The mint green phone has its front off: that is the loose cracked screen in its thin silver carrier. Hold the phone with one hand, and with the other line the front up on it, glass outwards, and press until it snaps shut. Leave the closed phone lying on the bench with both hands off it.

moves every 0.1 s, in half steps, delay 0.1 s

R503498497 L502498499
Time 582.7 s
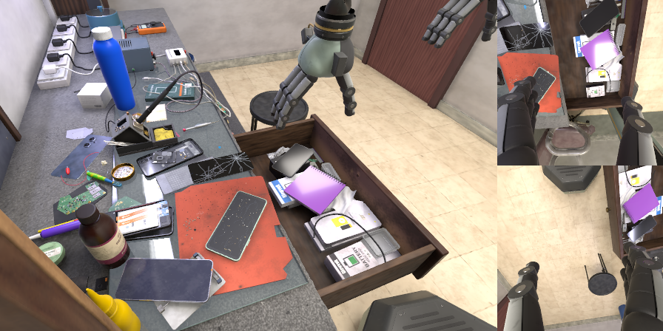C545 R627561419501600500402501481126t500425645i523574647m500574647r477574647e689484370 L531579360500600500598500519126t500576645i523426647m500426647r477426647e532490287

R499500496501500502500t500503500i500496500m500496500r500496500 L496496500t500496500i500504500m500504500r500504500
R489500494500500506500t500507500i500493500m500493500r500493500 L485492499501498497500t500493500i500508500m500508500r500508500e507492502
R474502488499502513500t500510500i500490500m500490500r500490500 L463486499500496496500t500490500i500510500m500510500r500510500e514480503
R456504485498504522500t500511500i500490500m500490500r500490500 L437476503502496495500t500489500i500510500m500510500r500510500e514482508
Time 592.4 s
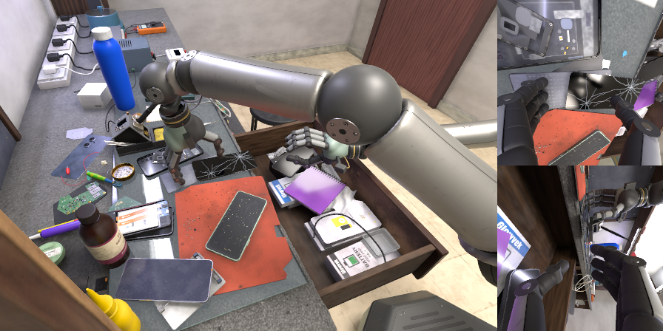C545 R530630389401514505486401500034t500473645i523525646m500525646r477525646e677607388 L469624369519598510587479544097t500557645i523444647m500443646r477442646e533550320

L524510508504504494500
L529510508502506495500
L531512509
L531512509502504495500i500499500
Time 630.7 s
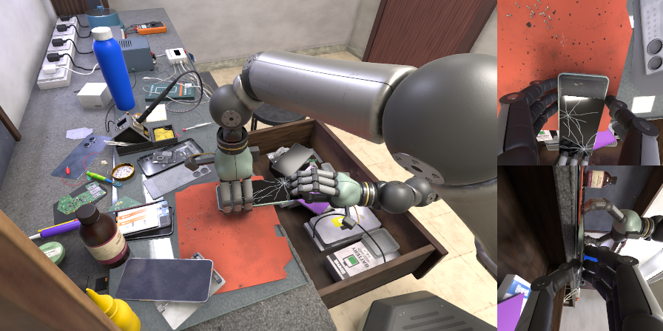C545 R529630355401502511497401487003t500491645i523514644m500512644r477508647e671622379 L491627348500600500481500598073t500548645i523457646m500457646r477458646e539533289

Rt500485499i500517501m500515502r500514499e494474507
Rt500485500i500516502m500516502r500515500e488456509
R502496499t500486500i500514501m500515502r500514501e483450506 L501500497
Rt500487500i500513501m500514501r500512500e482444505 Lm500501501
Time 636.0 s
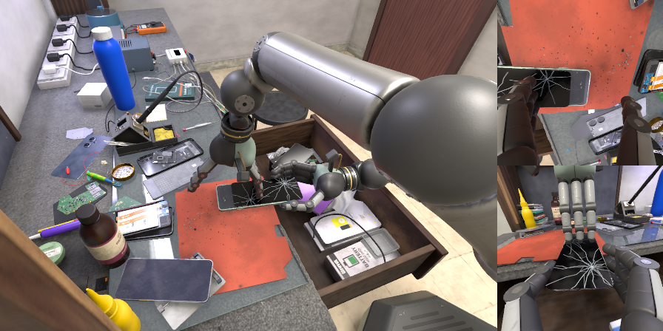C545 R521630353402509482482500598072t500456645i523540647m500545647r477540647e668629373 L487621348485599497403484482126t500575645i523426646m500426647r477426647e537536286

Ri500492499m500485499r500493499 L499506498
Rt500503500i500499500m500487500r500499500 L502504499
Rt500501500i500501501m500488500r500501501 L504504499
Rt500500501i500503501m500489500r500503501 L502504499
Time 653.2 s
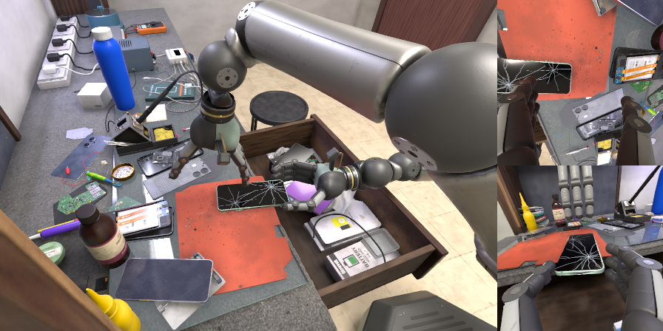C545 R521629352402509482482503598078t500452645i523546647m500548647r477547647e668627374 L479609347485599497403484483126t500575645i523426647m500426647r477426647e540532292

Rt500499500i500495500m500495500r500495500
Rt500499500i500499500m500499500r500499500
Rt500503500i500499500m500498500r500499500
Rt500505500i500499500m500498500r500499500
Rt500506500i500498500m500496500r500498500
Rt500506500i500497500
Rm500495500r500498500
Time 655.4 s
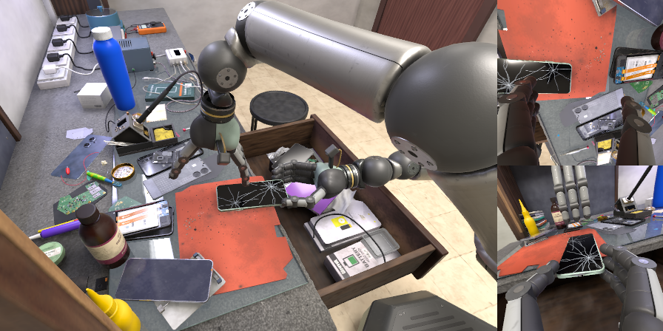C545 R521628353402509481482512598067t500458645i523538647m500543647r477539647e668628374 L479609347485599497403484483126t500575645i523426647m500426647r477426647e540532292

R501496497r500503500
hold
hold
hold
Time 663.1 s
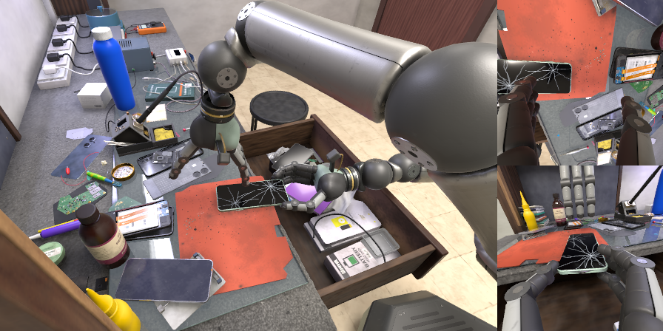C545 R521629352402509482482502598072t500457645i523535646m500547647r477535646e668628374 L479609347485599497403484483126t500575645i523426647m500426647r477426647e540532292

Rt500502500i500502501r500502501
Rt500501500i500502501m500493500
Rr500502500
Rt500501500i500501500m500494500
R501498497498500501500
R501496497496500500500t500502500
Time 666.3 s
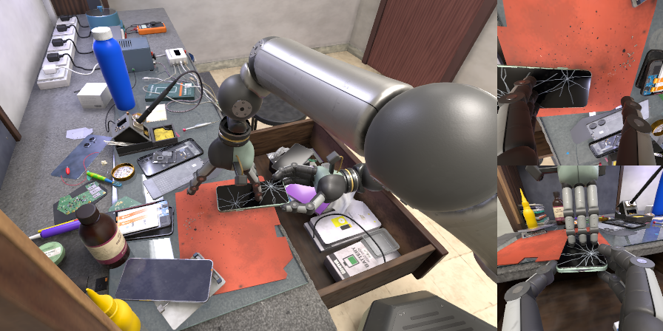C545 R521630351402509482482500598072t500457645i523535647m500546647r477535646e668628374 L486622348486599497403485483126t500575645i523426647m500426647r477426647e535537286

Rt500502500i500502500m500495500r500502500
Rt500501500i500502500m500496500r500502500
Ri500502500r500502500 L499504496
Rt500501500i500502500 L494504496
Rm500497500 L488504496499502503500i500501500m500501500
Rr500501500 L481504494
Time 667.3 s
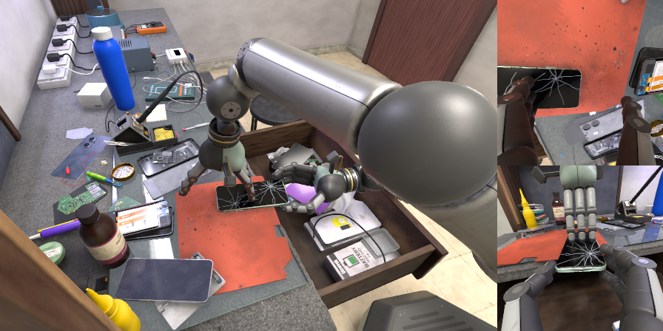C545 R521630352402509482482500598073t500455645i523538647m500546647r477538646e668628374 L481623347486599498402486485126t500575645i523424645m500424645r477423645e535538288

L481502496m500505502r500505502
Rm500497500 L488502496i500506502m500506502r500505502
L497502497r500505502
L506504498i500506502m500506502r500505502
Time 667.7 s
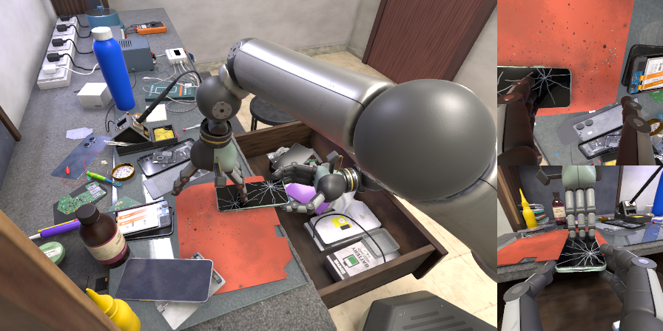C545 R521630352402509482482500598073t500455645i523538647m500546647r477538646e668628374 L478623347486599498402486485126t500575645i523424646m500425646r477425646e534539290

L513504499i500505503r500505502
L517504500m500504502
L522506502
L527506503m500498500r500499500
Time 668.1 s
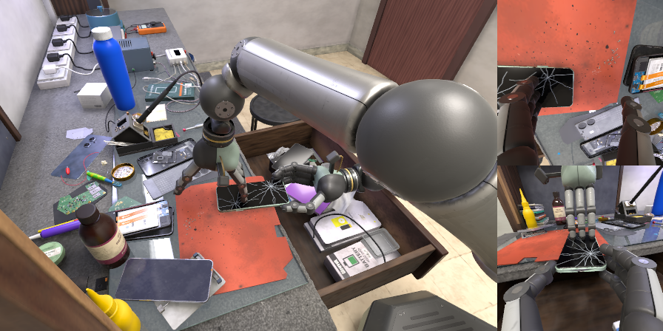C545 R521630352402509482482500598073t500455645i523538647m500546647r477538646e668628374 L480622347486599498402486485126t500575645i523430648m500429647r477429648e535538289

L528508500i500496499m500497499r500497499
L524510502i500493498m500497499
L520510501i500491496r500498499
L515510501i500490495
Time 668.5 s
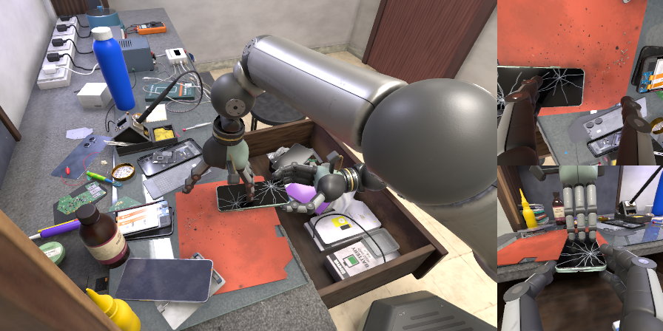C545 R521630352402509482482500598073t500455645i523538647m500546647r477538646e668628374 L484622348486599497402486486126t500575645i523434650m500427647r477428647e535538288

Li500489496
Li500490497r500499500
Li500493497
hold
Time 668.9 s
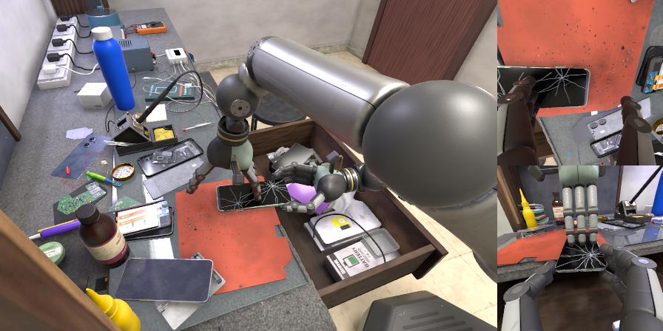C545 R521630352402509482482500598073t500455645i523538647m500546647r477538646e668628374 L486623348486599497402486486126t500575645i523423646m500426647r477426646e535538287

Li500499499
L502504499500502504500i500503501
L499504498499504503500i500504502r500501500
L497504499499504503500i500504502
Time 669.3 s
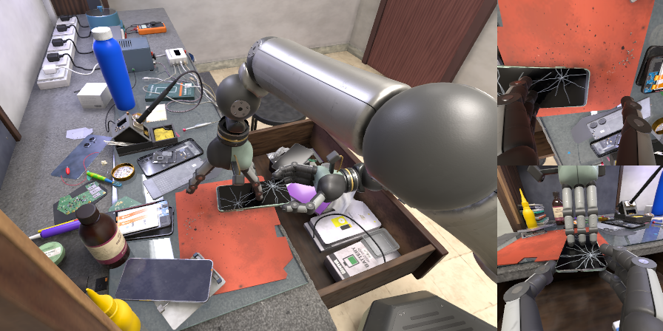C545 R521630352402509482482500598073t500455645i523538647m500546647r477538646e668628374 L486623348486599498402486486126t500575645i523422644m500425646r477426647e535538286

L496504500500504504500
L495504498500504504500i500503502
L494504496i500504502m500503501
Li500505502m500504501
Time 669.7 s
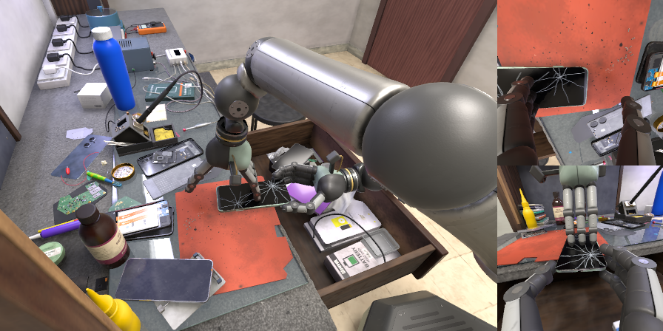C545 R521630352402509482482500598073t500455645i523538647m500546647r477538646e668628374 L485623349486599499402486489126t500575645i523423645m500424646r477425646e535538287

Lr500503501
Li500506502
Lm500504502
hold
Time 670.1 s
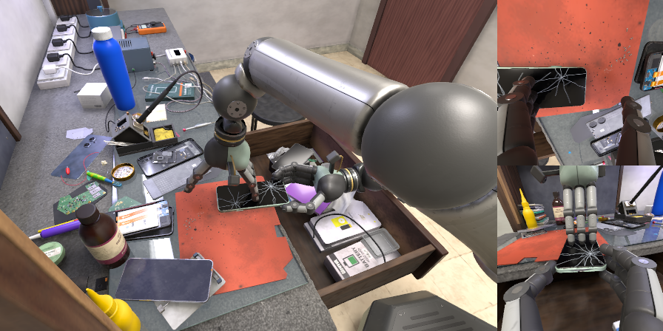C545 R521630352402509482482500598073t500455645i523538647m500546647r477538646e668628374 L485623348486599499402486489126t500575645i523424646m500425646r477426646e535538287

L498504494i500505502
L497504493i500505502
L497504493500502504500r500502502
L496504491i500506502
Lm500504501
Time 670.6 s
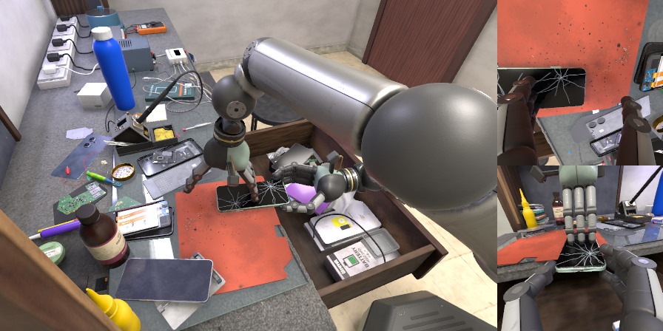C545 R521630352402509482482500598073t500454645i523538647m500545647r477538646e668628374 L484623348486599499402486489126t500575645i523425646m500425646r477426646e535538286

Rt500503500 L499504492r500503501
Li500506502
hold
Lm500503502
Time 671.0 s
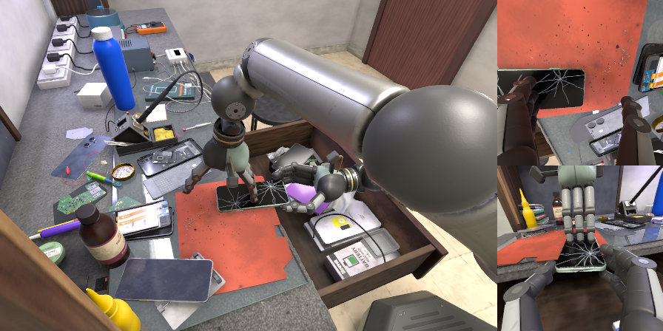C545 R521630352402509482482500598073t500455645i523538647m500545647r477538646e668628374 L484623347486599499402486489126t500575645i523426646m500427646r477426647e535538286

hold
hold
L502504495i500505502m500503501r500503500
L505504496
L507504495r500502500
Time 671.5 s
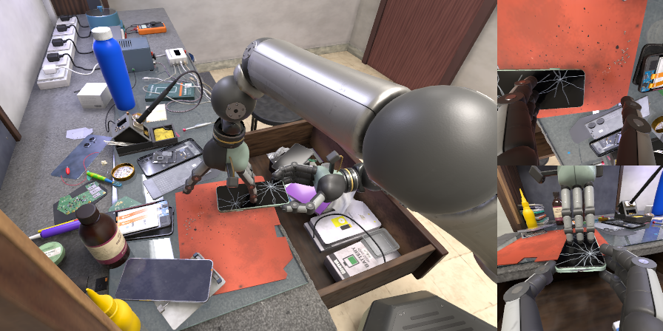C545 R521630352402509482482500598073t500455645i523538647m500545647r477538646e668628374 L484622347486599499402486489126t500575645i523428647m500427647r477428647e535538286

L507506497i500503501m500501500r500499500
L507506497i500502501r500498500
Li500500501m500499500r500498500
Li500499500m500498499
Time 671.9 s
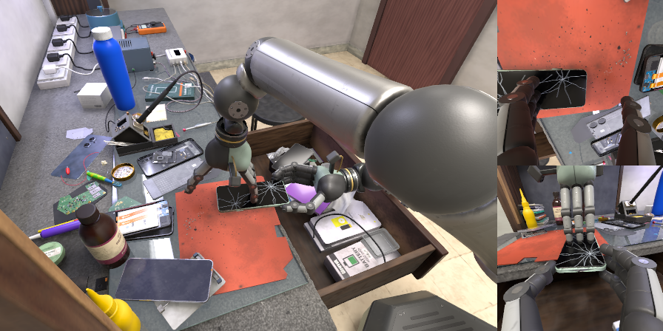C545 R521630352402509482482500598073t500455645i523538647m500545647r477538646e668628374 L485622347486599499402486489126t500575645i523430648m500429648r477427647e535538286

Li500498500m500497499
Li500497499
Li500496499
Li500495498
Li500495498
L504506494i500494498
L504506494i500494498
L502506493i500495498
hold
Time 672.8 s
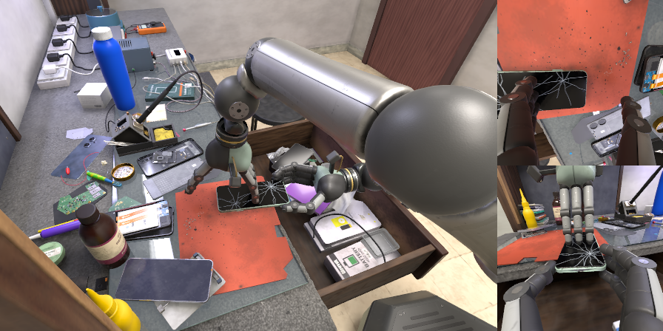C545 R521630352402509482482500598073t500455645i523538647m500545647r477538646e668628374 L485622347486599498402486490126t500575645i523426647m500426647r477426647e535538285

Li500497498
L504504494
hold
hold
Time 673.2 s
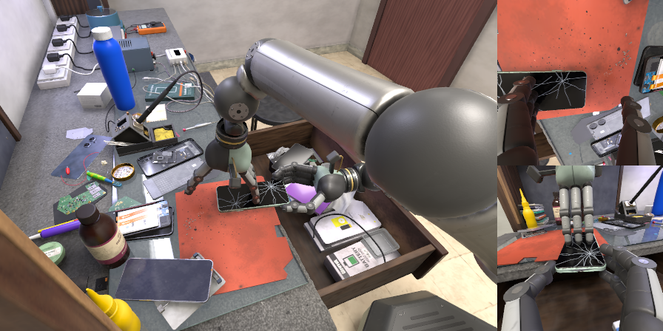C545 R521630352402509482482500598073t500454645i523538647m500545647r477538646e668628374 L485622347486599499402486489126t500575645i523425646m500426647r477426647e535538285

Li500499500
Li500501500
L503504497r500500499
L506502498
L509502501i500501501
L511502502i500501501
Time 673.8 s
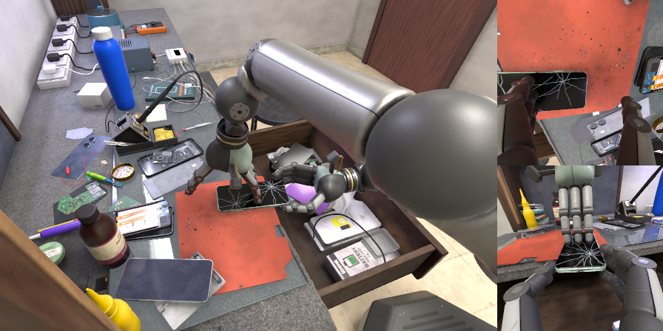C545 R521630352402509482482500598073t500455645i523538647m500545647r477538646e668628374 L486622347486599499402486489126t500575645i523424645m500426647r477426646e535538284

L514502503i500502501r500500501
L513502501
L511502502
Rt500502500 L511502500
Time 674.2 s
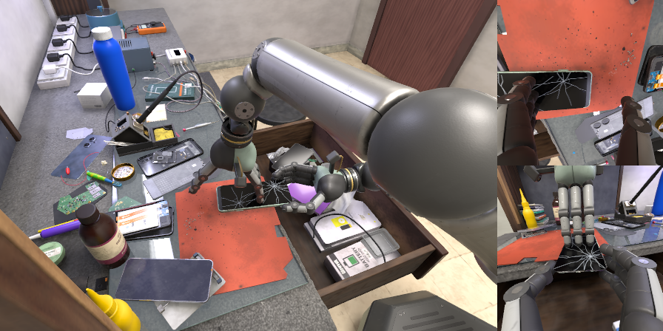C545 R521630352402509482482500598073t500455645i523538647m500545647r477538646e668628374 L488622347485599499402485490126t500575645i523425646m500427647r477426647e536537284

Li500501501
Lm500498500
hold
Lm500498499r500500499
Li500502501
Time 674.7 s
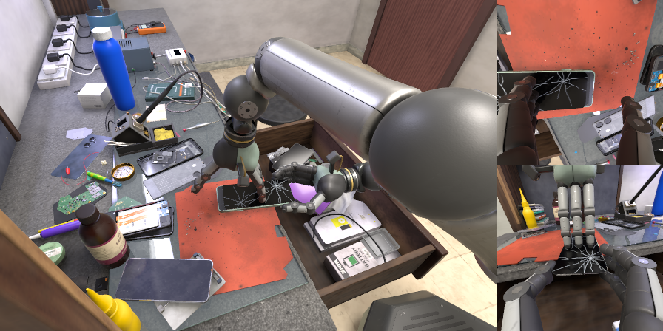C545 R521630352402509482482500598073t500454645i523538647m500545647r477538646e668628374 L489622348485599499402485490126t500575645i523425647m500427647r477426647e536537284

L499502498
L497502497
L495502498
L492502497i500503501r500500501
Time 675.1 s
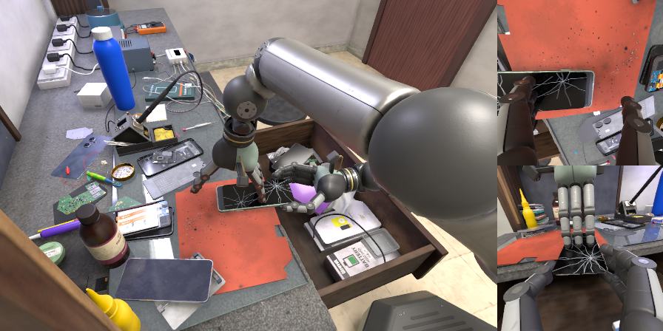C545 R521630352402509482482500598073t500454645i523538647m500545647r477538646e668628374 L488622348485599498402485490126t500575645i523424646m500425646r477426646e536537284

L492502497i500504501
L495500498
Li500505501
L499502498
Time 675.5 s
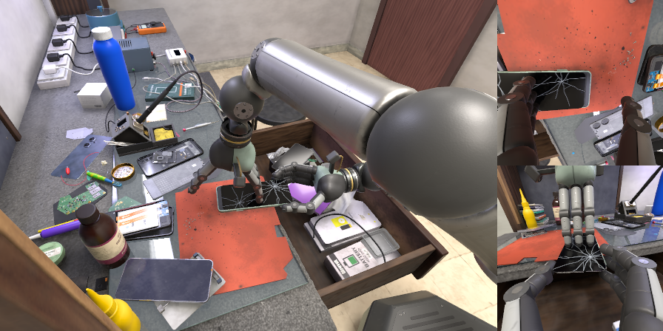C545 R521630352402509482482500598073t500455645i523538647m500545647r477538646e668628374 L487623347485599498402485490126t500575645i523425646m500424646r477425646e535538285

Lm500501500r500502500
Lm500502501
hold
L503500497i500504502r500502501
L506500498m500502501
L511500500m500502501
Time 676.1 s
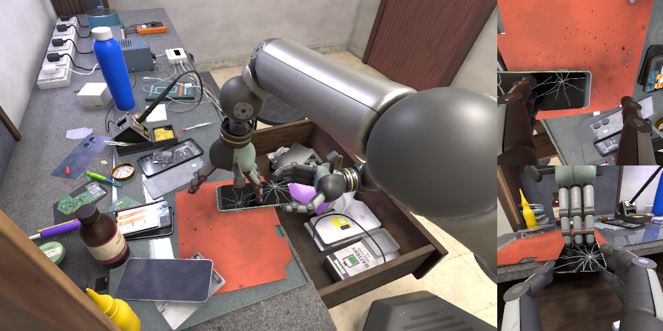C545 R521630352402509482482500598073t500455645i523538647m500545647r477538646e668628374 L487623347485599499402485490126t500575645i523427646m500425646r477426646e535538284

L517502500
L520502501
L522504500i500499500r500499500
L522504500i500498500m500499500
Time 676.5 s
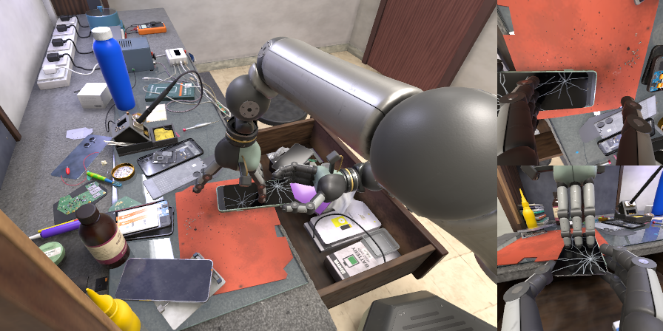C545 R521630352402509482482500598073t500455645i523538647m500545647r477538646e668628374 L490622348485599498402485490126t500575645i523430648m500427647r477427647e536537284

L520504501i500497499m500499499
L515504501i500497499
L511502500i500497499
L507492497i500497499
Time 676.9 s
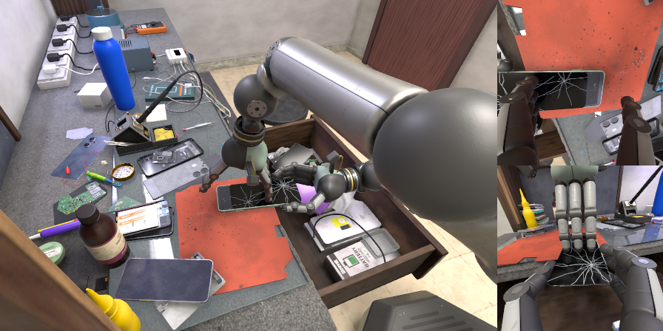C545 R521630352402509482482500598073t500455645i523538647m500545647r477538646e668628374 L493622348486599498402485490126t500575645i523428647m500427647r477426647e536537283

L505480496i500497498
L509466495501498502500i500498499
L516458496501496502500i500499500
L533464498501494502500e523476500
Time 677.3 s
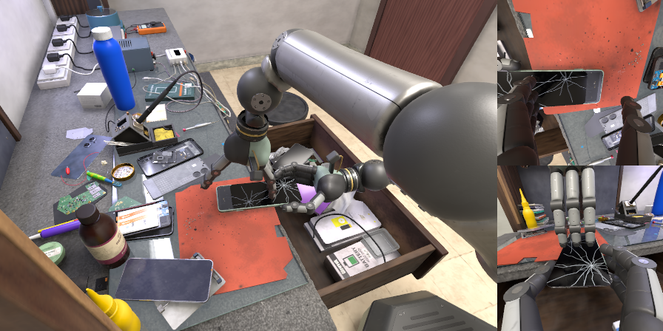C545 R521630352402509482482500598073t500455645i523538647m500545647r477538646e668628374 L495618348485599498402485489126t500575645i523425646m500426646r477426647e538535282

L554480501500494500500i500501500e530470501
L561496502500494500500i500501500e521480498
L557508504500496500500
L539522502
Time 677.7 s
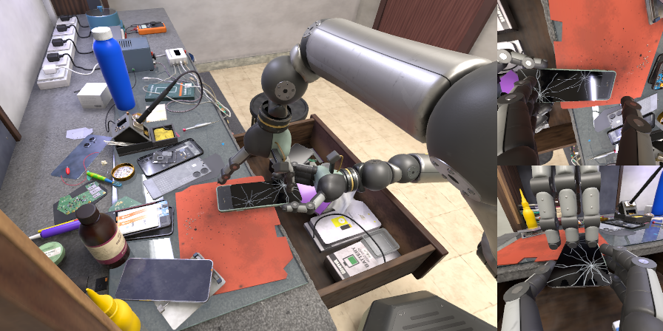C545 R521630352402509482482500598073t500455645i523538647m500545647r477538646e668628374 L505615349484599498403484485126t500575645i523426647m500426646r477426647e543530281

L522530500499498498500
L511528500
L504520500500500500500
L502512499
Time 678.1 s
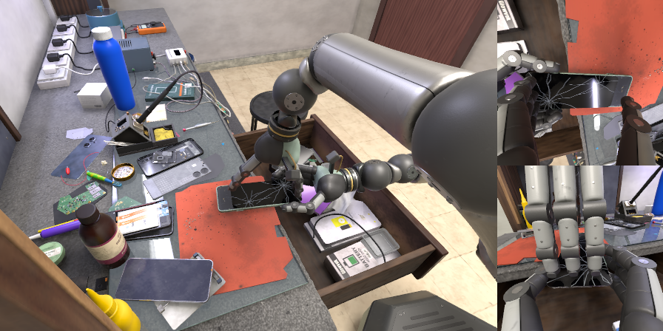C545 R521630352402509482482500598073t500455645i523538647m500545647r477538646e668628374 L509621349485599497403484484126t500575645i523426646m500426646r477426647e541532281

L501506497
L501502497
hold
hold
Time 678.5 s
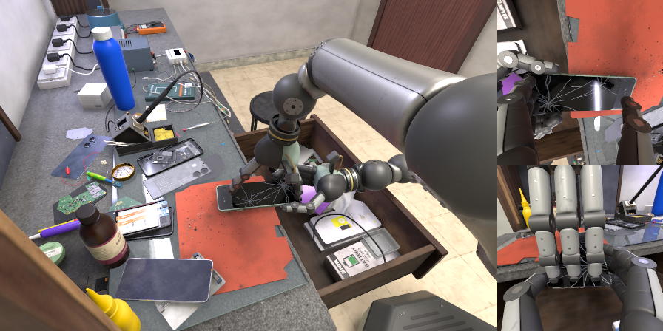C545 R521630352402509482482500598073t500455645i523538647m500545647r477538646e668628374 L509622349485599497403485484126t500575645i523426646m500426646r477426647e540533281

L502500499503500501500r500500499
hold
L501500497503500501500
hold
